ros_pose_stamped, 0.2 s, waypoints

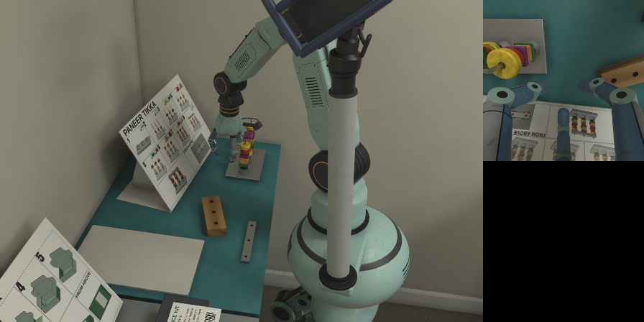R 342 -132 138, 1 -1 -100, 28 96 -1, 45, tips 0 -31 147, 26 15 147, -27 16 146. Base. Camera -152 996 978, 30 -76 -58, -92 -39 4
pose: {position: {x: 0.3422, y: -0.1324, z: 0.1376}, orientation: {x: 0.141, y: 0.990, z: -0.004, w: 0.003}}
gripper: {position: 0.0452}
thumb: {thumb_x: 0.0000, thumb_y: -0.0306, thumb_z: 0.1466}
index: {index_x: 0.0263, index_y: 0.0150, index_z: 0.1466}
middle: {middle_x: -0.0267, middle_y: 0.0155, middle_z: 0.1462}
base: {forward: 0.0000, left: 0.0000, turn_left: 0.000}

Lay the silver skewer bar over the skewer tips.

pose: {position: {x: 0.3249, y: -0.0960, z: 0.1116}, orientation: {x: 0.144, y: 0.990, z: -0.003, w: 0.002}}
gripper: {position: 0.0456}
thumb: {thumb_x: 0.0000, thumb_y: -0.0299, thumb_z: 0.1465}
index: {index_x: 0.0271, index_y: 0.0156, index_z: 0.1467}
middle: {middle_x: -0.0276, middle_y: 0.0154, middle_z: 0.1462}
base: {forward: -0.0005, left: 0.0004, turn_left: 0.001}
